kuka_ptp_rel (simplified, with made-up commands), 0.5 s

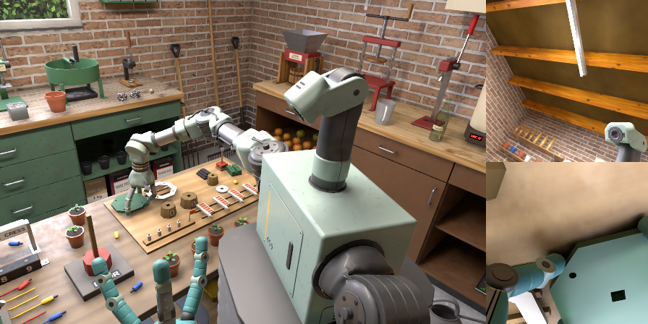R joints 70 82 -94 69 -105 77 164, 362 -669 28, 2 -1 -100, 94 -33 2, 90, tips 0 -10 146, 65 35 148, -65 36 148. L joints 15 22 -10 135 -30 35 -88, 339 115 475, 5 -56 82, -6 82 57, 142, tips 0 82 147, 71 -41 147, -71 -41 147. Torso joints 400. Base. Camera 340 469 813, -27 -84 -48, -96 28 5

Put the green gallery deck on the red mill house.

R: PTP_REL {A1 8.89, A2 2.27, A3 3.64, A4 10.66, A5 -11.33, A6 15.21, A7 -9.40}
R: GRIP(75.6)
L: PTP_REL {A1 -0.05, A2 0.01, A3 0.10, A4 -0.02, A5 0.04, A6 0.08, A7 -0.01}
